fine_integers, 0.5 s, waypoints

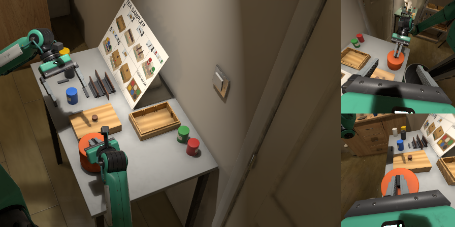R 499 39 125, 20 82 -54, 97 -24 0, 11. L 509 184 272, -8 -82 -57, -100 10 0, 110. Camera 2 -720 1418, 48 41 -78, 72 -69 9
49892,3904,12544,-18359,-14370,-10062,1123,50880,18415,27227,15451,-17073,8139,11000

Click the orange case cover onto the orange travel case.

49970,3918,11879,-18427,-14439,-10004,0,50898,18450,27191,15452,-17066,8135,11000
